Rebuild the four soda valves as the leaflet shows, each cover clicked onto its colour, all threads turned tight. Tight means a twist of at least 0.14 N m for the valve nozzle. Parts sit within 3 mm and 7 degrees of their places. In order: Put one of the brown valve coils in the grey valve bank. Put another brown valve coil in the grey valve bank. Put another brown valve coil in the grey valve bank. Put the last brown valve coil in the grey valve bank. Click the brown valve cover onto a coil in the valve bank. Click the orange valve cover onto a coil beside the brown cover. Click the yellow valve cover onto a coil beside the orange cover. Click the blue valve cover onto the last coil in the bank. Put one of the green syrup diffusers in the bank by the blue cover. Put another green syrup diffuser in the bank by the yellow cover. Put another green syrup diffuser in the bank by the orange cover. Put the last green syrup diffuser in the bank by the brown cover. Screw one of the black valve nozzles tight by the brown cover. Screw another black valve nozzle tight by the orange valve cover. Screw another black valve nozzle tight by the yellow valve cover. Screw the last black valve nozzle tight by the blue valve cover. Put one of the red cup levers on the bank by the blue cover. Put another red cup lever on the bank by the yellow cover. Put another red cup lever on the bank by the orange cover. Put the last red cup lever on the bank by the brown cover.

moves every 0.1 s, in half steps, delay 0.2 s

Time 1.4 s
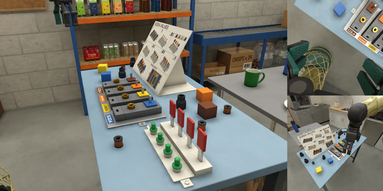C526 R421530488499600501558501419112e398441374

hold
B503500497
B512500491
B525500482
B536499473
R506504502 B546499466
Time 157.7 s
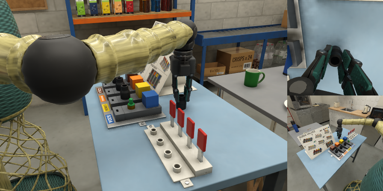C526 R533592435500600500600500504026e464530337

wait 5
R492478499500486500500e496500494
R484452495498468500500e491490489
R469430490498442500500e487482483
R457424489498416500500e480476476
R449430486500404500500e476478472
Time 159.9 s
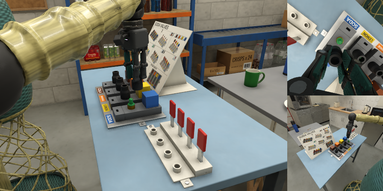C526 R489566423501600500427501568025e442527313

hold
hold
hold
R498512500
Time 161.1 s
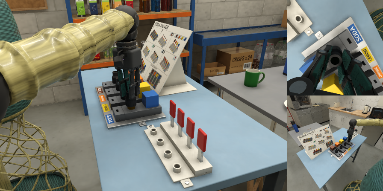C526 R486580421500600500417500556025e440530311

R500506502500578500500e502506502
R500506500500596500500
R500506500500600500500e500500500
R500506500500600500500
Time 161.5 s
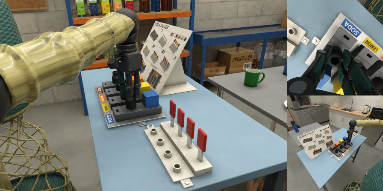C526 R486581422500600500453500589025e440530311

R500504500502600500500e500504502
R500504500502602500500
R500504500502602500500
R500504500502600500500e498504498
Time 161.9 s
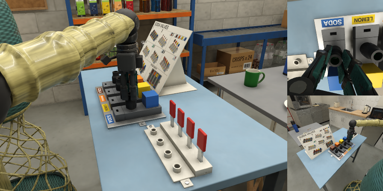C526 R486581422500600500517500599025e441531311

R500504500502600500500
R500504500502602498500
R500504498502602498500e496498498
R500502498502600498500
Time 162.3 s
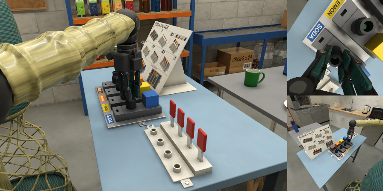C526 R486582422500600500585501552025e441530312

R498502498502600498500e496502498
R498502498502600498500
R498502498500602498500e498500498
R498502498500602500500
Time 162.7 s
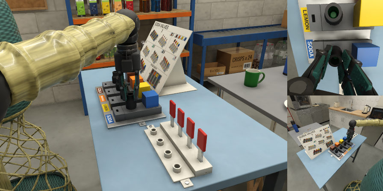C526 R486582422500600500599500489025e440530311

R498502498500600500500e500504500
R498502500500600500500
R498500500500602500500
R498500500500600500500e498498496
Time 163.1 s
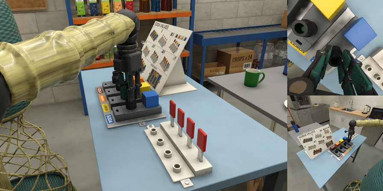C526 R486582422500600500565500424025e440530311

R498500500502600500500
R498500500502600500500e498504498
R498500500502600500500
R498500500502600500500
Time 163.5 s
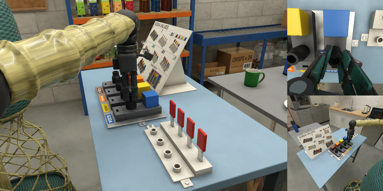C526 R486582422500600500495500400025e440529311

R498498500502600498500e496502496
R498498500502600498500
R498498500502600498500
R498498500502600498500e496500496
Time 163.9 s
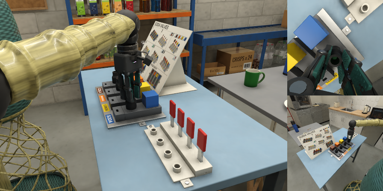C526 R486582422500600499428499430025e441529312

R498498500502600498500
R498498500502588498500
R498498502502550498500
R498496502500516498500
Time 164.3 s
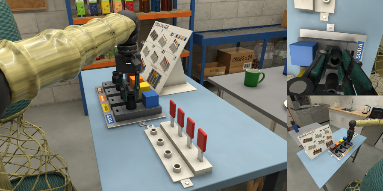C526 R486582421499600500400499504025e440528311

hold
hold
R498496500500500498512
hold
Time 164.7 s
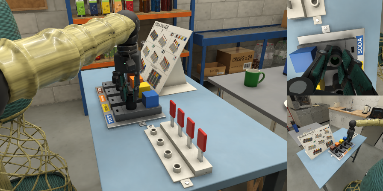C526 R486582422499600500401499511025e440528311

hold
R500500502
hold
hold
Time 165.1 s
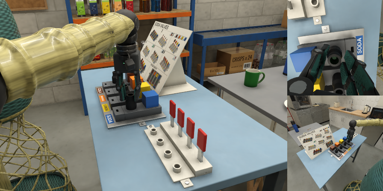C526 R486582421500600500401500511038e440528311

hold
R500498502500468500500e500508498
R500500502500434500500
R498500500500424500500
R498498500498424500500
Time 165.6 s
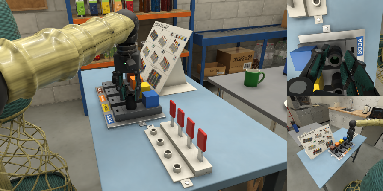C526 R486582422500600500400500502038e440529311

R500498500498422500500e502504502
R500500502500428500500
R500500502500456500500
R500498500500484500500
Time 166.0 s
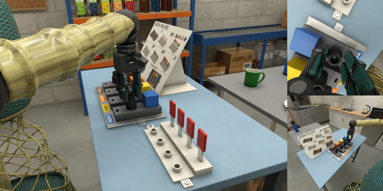C526 R486582422500600500416500446038e440529311

hold
R498500502500500500462
hold
hold
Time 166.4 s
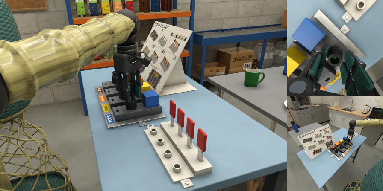C526 R486582421500600500428500430038e440529311

hold
hold
hold
R498500500500536500500
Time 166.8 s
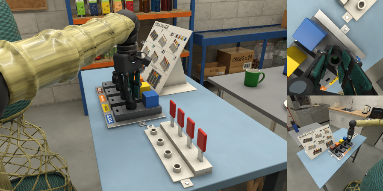C526 R486582422500600500428500430025e440529311

R498500500500572500500e500500500
R498500500500584500500
R498498500500578500500
R498498500500550500500
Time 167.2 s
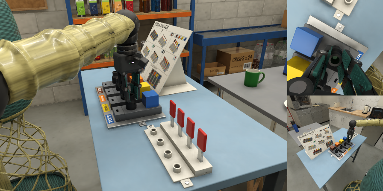C526 R486582422500600500406500465025e440529311

R498498500500522500500
hold
hold
R498498500500506500515
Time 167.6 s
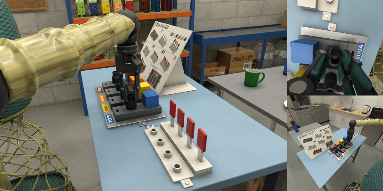C526 R486582422500600500401500484025e440528311

hold
hold
hold
hold
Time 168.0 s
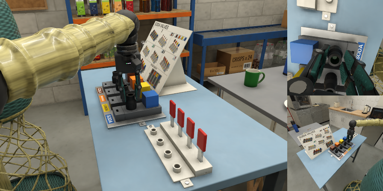C526 R486582422500600500401500485041e440528311

hold
R500482500500490500500e500500500
R498466502500478500500e502500502
R497462510500472500500
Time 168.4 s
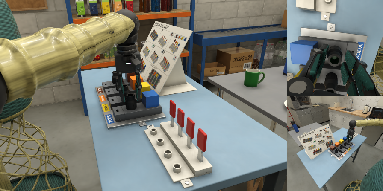C526 R486581421500600500401500483041e440528311

R494466519498468500500
R492476529498464500500
R489484537500464500500
R487492541500464500500
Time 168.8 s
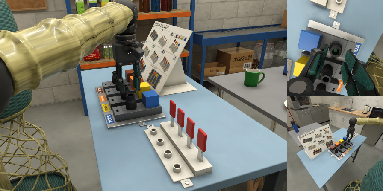C526 R485574424500600500407500463041e442527313

R487498541500466500500
R487502541500466500500e528500526
R487504541500464500500e528504526
R487508541500464500500e528506526
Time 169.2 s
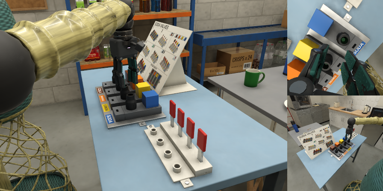C526 R483573433500600500420500440041e447524318

R487512539500466500500
R490522531500466500500
R494532519500466500500
R497536508500474500500
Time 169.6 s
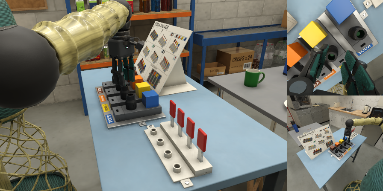C526 R480575441500600500439500421041e454525324

R498534504500486500500
R500520502500494500500
hold
hold
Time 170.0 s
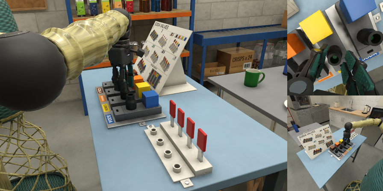C526 R479582443500600500453500412041e455527326

R498500500500500500460
hold
hold
hold
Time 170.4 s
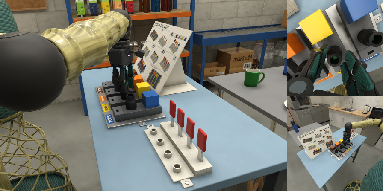C526 R479583443500600500453500411028e455527326

R500498498500504500500
R500498498500524500500e500508500
R498498498500544500500
R500498498500554500500
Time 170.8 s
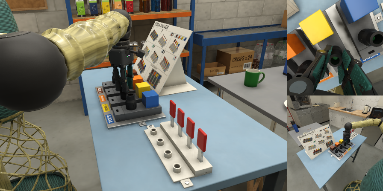C526 R479583443500600500451500413025e456527326

R498498498500560500500
R498498498500542500500
hold
hold
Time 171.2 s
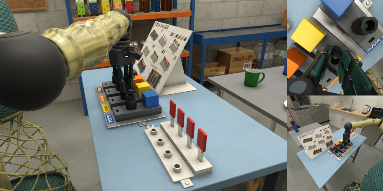C526 R479583443500600500424500435026e456527326

R498498498500506500514
hold
hold
hold
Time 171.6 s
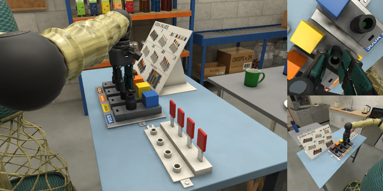C526 R479583443500600500422500437034e455527326

hold
R500500502
hold
hold
R500476500500496500500e500498502
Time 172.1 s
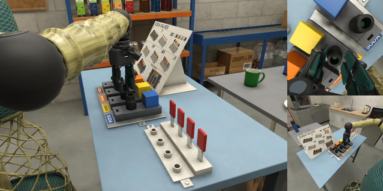C526 R479583443500600500421500439040e455527326

R502452496500488498500e496490496
R516448479498462498500e489486491
R533454461498434500497e480490482
R542466452498420502500e476498474
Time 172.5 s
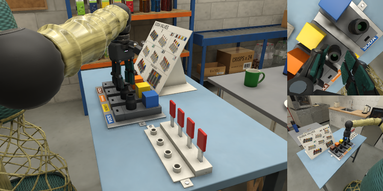C526 R480576442501600500426501432040e455526325

R542476450498418500500e476502476
R540482453500416500500e476506476
R538486453500414500500
R538490453498414498497
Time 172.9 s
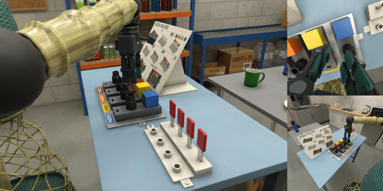C526 R489569432500600500477500403037e450525320

R540492455498414498500e483506483
R540492455498414498500e485508487
R538494455498414500500e483506483
R538494455498412500500e487504489
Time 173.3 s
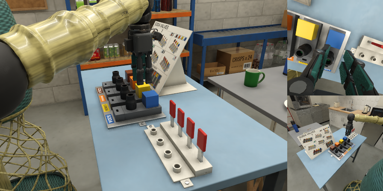C526 R498567421500600500541500409034e445526316

R538496455498412498500e485502487
R540500453500414498500e483506485
R542500450500414500500e487508489
R544506448498416500500e489506491
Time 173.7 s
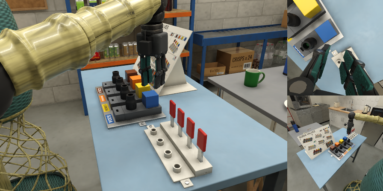C526 R507566411500600500588500453034e442527313

R544512450498418498500e489506491
R535518459498432498500e491508493
R524522472500450498500
R511518487500472500500
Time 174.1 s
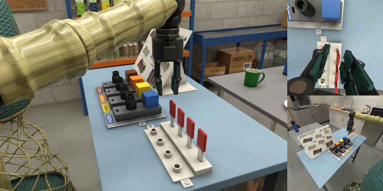C526 R517569399500600500598500518034e439529310

R504506498
R500500502498498498500
hold
hold
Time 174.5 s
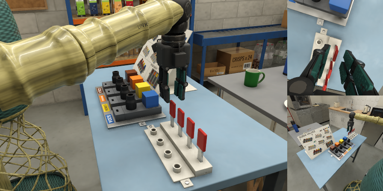C526 R519572397500600500595500530034e439530310

R500518500
R502538498
R502546498
R500542500
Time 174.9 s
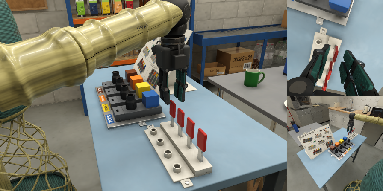C526 R519574397500600500595500531034e438530310

R500524502
R498506502
hold
R498498502502500500466
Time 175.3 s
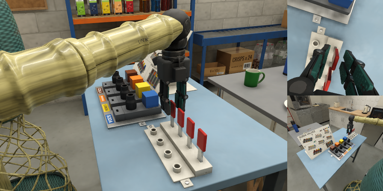C526 R519582396500600499595500530034e438532309

hold
R500500500500500500500
hold
hold
